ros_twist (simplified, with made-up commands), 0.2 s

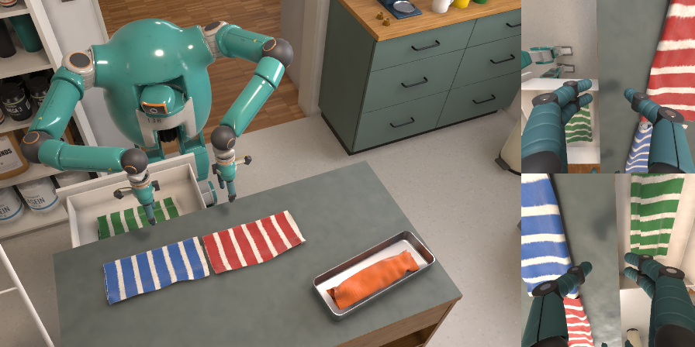R 485 -134 943, 2 0 -100, -100 1 -2, 46, tips 0 -32 145, 12 31 146, -12 31 146. L 480 118 941, 2 0 -100, 100 0 2, 46, tips 0 32 145, 12 -31 147, -12 -30 146. Base. Camera 1397 -86 2101, -62 21 -76, 33 94 -1

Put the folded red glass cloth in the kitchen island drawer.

right_twist: {linear: {x: 0.120, y: 0.178, z: 0.010}, angular: {x: 0.00, y: 0.00, z: 0.00}}
right_gripper: {position: 0.046}
right_thumb: {thumb_x: 0.000, thumb_y: 0.000, thumb_z: 0.000}
right_index: {index_x: 0.000, index_y: 0.000, index_z: 0.000}
right_middle: {middle_x: 0.000, middle_y: 0.000, middle_z: 0.000}
left_twist: {linear: {x: 0.114, y: 0.182, z: 0.007}, angular: {x: 0.00, y: 0.00, z: 0.00}}
left_gripper: {position: 0.046}
left_thumb: {thumb_x: 0.000, thumb_y: 0.000, thumb_z: 0.000}
left_index: {index_x: 0.000, index_y: 0.000, index_z: 0.000}
left_middle: {middle_x: 0.000, middle_y: 0.000, middle_z: 0.000}
cmd_vel: {linear: {x: 0.000, y: 0.000}, angular: {z: 0.00}}
